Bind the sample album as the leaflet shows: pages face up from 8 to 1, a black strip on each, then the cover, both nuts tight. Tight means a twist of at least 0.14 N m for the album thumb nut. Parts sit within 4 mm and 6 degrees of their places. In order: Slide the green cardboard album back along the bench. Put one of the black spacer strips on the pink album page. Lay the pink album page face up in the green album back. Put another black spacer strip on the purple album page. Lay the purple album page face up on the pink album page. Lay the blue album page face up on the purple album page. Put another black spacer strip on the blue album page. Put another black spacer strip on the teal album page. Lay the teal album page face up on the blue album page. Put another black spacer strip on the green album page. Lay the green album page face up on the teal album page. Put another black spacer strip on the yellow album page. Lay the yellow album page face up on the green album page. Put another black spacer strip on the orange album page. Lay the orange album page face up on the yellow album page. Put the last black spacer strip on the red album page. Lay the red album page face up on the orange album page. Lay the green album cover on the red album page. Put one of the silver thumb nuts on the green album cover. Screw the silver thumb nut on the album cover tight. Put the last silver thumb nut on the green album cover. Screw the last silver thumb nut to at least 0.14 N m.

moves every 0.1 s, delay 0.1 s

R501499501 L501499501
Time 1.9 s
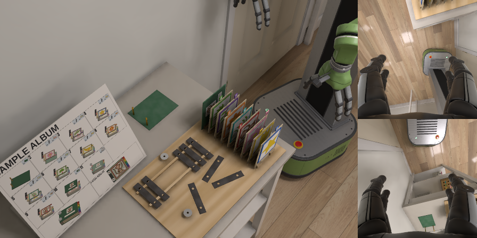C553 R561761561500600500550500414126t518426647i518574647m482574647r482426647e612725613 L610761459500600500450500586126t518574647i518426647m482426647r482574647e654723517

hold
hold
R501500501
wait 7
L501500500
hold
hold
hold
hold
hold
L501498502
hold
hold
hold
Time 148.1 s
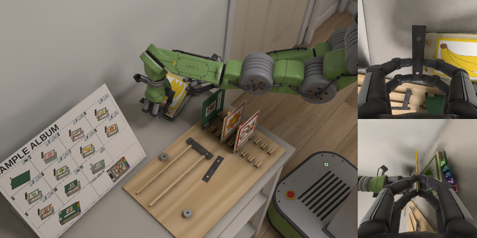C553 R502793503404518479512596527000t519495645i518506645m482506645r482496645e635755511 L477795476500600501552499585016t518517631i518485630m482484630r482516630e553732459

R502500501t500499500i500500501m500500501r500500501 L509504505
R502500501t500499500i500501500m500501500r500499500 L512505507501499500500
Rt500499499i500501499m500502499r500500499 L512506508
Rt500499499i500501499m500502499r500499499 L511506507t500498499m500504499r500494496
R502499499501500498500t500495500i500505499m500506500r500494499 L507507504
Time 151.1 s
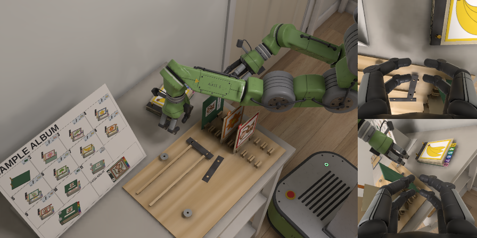C553 R537782494425551459490553584007t519488647i518512647m482511646r482488646e659770511 L493796458499600501557500582022t518519630i518481631m482481630r482519630e570743450

R532486474512484503500 L534501470500508499500
R530486475512484503500 L535500480499509499500
R526487477512483503500 L529500488499508499500
R521489481513483502500 L520500493499505500500
R514491485513484502500 L512501496499503499500
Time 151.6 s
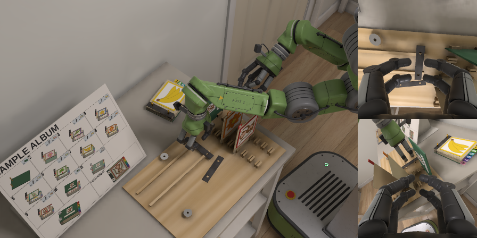C553 R554776481435558450460530587007t519488647i518512647m482511646r482488646e663773509 L510797443499600501568500573022t518519630i518481631m482481630r482519630e587748444

R508493488512484503500
R505495491512484503500 L502500499
R503496493512485502500 L502499500500500500500
R502496495510487502500
R502497496509489502500
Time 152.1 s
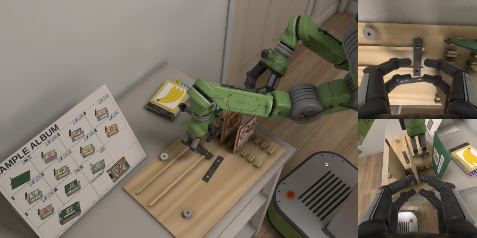C553 R557773476445566449439511579007t519488647i518512647m482511646r482488646e658771508 L512797443500600500569500572022t518519630i518481631m482481630r482519630e588748444

R502497497507491502500
R502498497505494501500
R501499499502497500500
R501499499
R501499500500499500500
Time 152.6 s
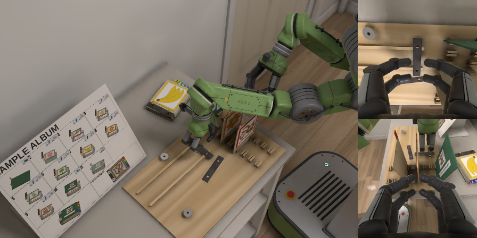C553 R557773475451570449429501570007t519488647i518512647m482511646r482488646e654769507 L512797443500600500569500572022t518519630i518481631m482481630r482519630e588748444

hold
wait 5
L501499500
R501500500 L500499500
hold
hold
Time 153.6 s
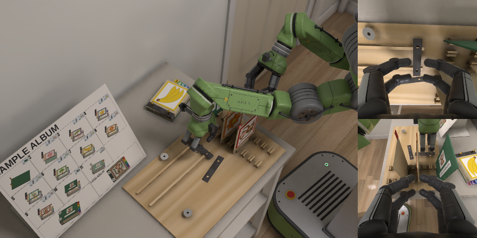C553 R557773475451571448428501569007t519488647i518512647m482511646r482488646e654768507 L512797443500600500569500572022t518519630i518481631m482481630r482519630e588748444

hold
R502499500 Le500497500
Re501499500 Le501490500
Re500501500 Le502484500
Re498502501 Le502483500
Re498500499 Le502482500
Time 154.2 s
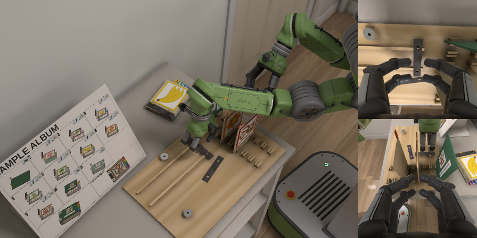C553 R557773475451571448428501569007t519488647i518512647m482511646r482488646e654768507 L512797443500600500569500572022t518519630i518481631m482481630r482519630e588745444

Re498499500 Le501484500
hold
hold
hold
R499499498
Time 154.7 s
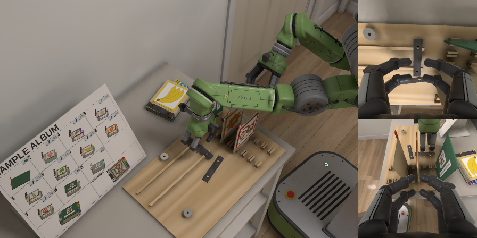C553 R557773475452571448428501569007t519488647i518512647m482511646r482488646e654769507 L512797443500600500569500572022t518519630i518481631m482481630r482519630e589739444

R497498495
R492496490 L502502499
R488496486500501500500 L501506499
R487496485e492495497 L501512500e499512500
R487498485 L501517500
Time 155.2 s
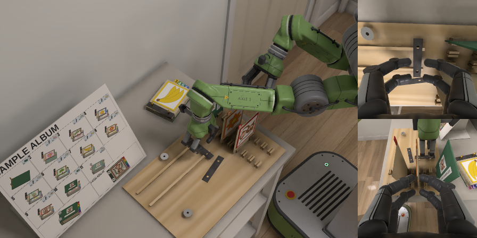C553 R553772471451571449429502570007t519488647i518512647m482511646r482488646e651767506 L512799443500600500569500572022t518519630i518481631m482481630r482519630e589740444

R490501488 L501518500
R493503491 L501516500501501501500
R496505495 L501511500
R498504496t500503500i500497500m500498500r500502500 L502508500t500496500i500503499m500503500r500498500
R499503497501500501500t500505500i500495500m500496500r500505500 L501503500t500494500i500505499m500505500r500495500
